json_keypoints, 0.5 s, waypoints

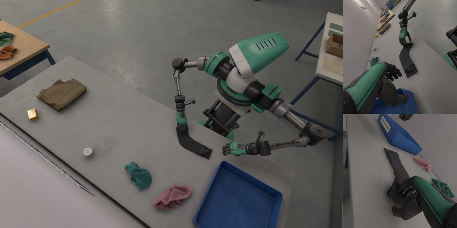R 436 -102 19, 6 9 -99, 51 85 11, 44, tips 15 17 124, 21 76 125, 4 76 125, -13 75 122, -27 77 109. L 408 273 173, 1 0 -100, -39 92 0, 52, tips 15 -13 124, 21 -81 125, 4 -81 125, -13 -81 121, -27 -83 109. Base. Camera 991 308 1161, -41 -40 -82, -75 66 5
{"right": {"points": [428.8, -112.9, 137.9, 420.0, -129.2, 15.1, 452.4, -74.6, 22.2], "thumb": [15.0, 17.3, 124.3], "index": [21.3, 76.4, 125.0], "middle": [3.8, 75.9, 125.1], "ring": [-12.7, 75.4, 121.8], "little": [-27.2, 77.0, 109.2]}, "left": {"points": [406.5, 273.1, 293.3, 393.5, 306.4, 173.2, 422.1, 240.0, 173.5], "thumb": [14.9, -13.4, 124.3], "index": [21.2, -80.6, 125.4], "middle": [4.0, -80.8, 125.3], "ring": [-12.6, -81.1, 121.5], "little": [-27.0, -83.0, 108.9]}, "base": [0.0, 0.0, 0.000]}

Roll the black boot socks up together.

{"right": {"points": [432.5, -108.8, 136.6, 426.9, -118.4, 14.5, 452.6, -75.2, 20.4], "thumb": [15.1, 24.7, 124.1], "index": [21.3, 69.8, 125.0], "middle": [3.7, 69.5, 124.8], "ring": [-12.6, 68.4, 121.8], "little": [-27.2, 70.4, 109.2]}, "left": {"points": [406.8, 273.3, 293.2, 393.8, 306.4, 173.1, 422.3, 240.2, 173.4], "thumb": [15.1, -13.1, 124.4], "index": [21.2, -80.5, 125.4], "middle": [3.9, -81.3, 125.5], "ring": [-12.6, -80.4, 121.4], "little": [-27.1, -83.0, 108.9]}}
